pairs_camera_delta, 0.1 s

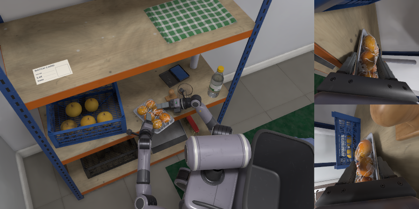R 23 20 1661, -93 18 31, 34 23 91, 62. L -61 86 1615, 1 -56 83, 36 -77 -53, 60. Camera 1428, 3 -57 -82

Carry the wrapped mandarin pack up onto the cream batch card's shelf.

R: position x=-3 y=-1 z=-9 rotation rx=-0.6 ry=-1.3 rz=+0.2 grip=-1 | L: position x=+7 y=-8 z=-7 rotation rx=+1.2 ry=+1.0 rz=+0.1 grip=-1
